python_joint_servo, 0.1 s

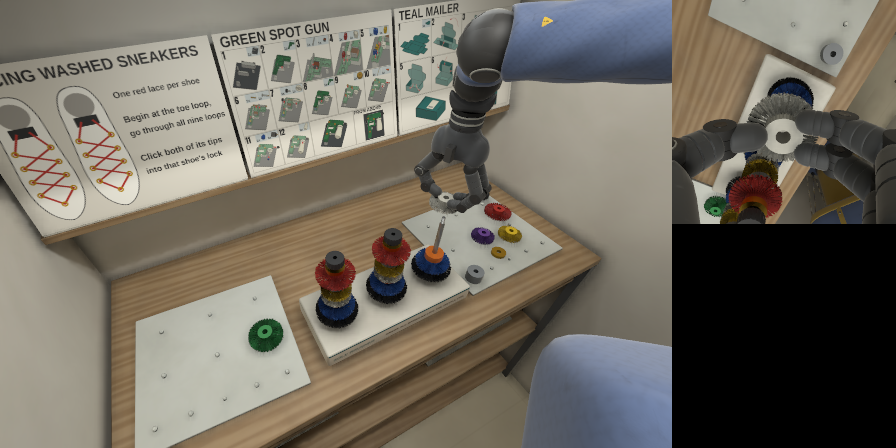R joints 143 17 -118 103 -69 46 -64, 669 -3 1073, 1 0 -100, -55 -84 0, 22, tips 0 -25 158, 15 19 160, -15 20 160. Torso joints 447. Base. Camera 65 141 1542, 72 13 -68, 15 -99 -2
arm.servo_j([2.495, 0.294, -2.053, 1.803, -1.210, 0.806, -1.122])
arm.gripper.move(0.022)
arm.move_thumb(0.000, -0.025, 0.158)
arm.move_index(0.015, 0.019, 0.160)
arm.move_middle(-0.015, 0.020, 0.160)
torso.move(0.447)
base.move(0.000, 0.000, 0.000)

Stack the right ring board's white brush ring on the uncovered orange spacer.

arm.servo_j([2.514, 0.306, -2.046, 1.857, -1.181, 0.818, -1.069])
arm.gripper.move(0.008)
arm.move_thumb(0.000, -0.020, 0.156)
arm.move_index(0.015, 0.014, 0.157)
arm.move_middle(-0.015, 0.014, 0.158)
